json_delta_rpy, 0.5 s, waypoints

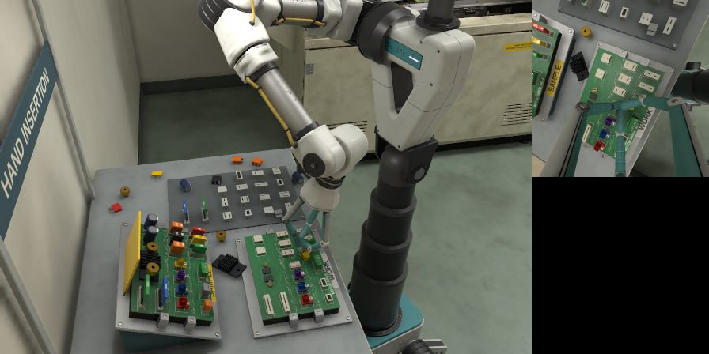R 338 63 75, 22 -17 -96, -88 39 -27, 0, tips 0 5 197, 5 3 181, -6 3 181. Base. Camera 758 748 892, -35 -71 -61, -89 45 -1

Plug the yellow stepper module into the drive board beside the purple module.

{"arm": {"grip": 0.04, "thumb": {"thumb_x": 0.0, "thumb_y": 12.5, "thumb_z": -8.5}, "index": {"index_x": 0.4, "index_y": 0.0, "index_z": 10.6}, "middle": {"middle_x": -0.5, "middle_y": 0.0, "middle_z": 10.7}}, "base": {"forward": -0.1, "left": 0.0, "turn_left": 0.0}}
